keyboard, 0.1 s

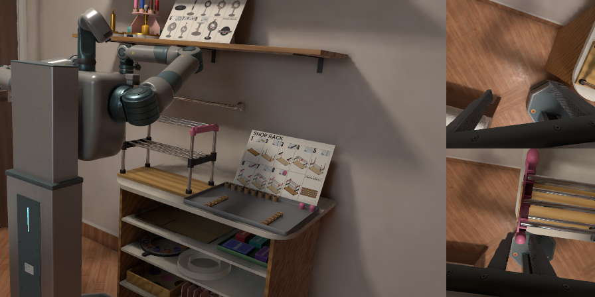R -434 273 1877, 0 100 0, 84 0 -55, 36. L -704 342 2000, 0 100 0, 99 0 -13, 128. Base. Camera 602, 2 22 98, 100 -8 0

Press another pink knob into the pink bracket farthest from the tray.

R> r1
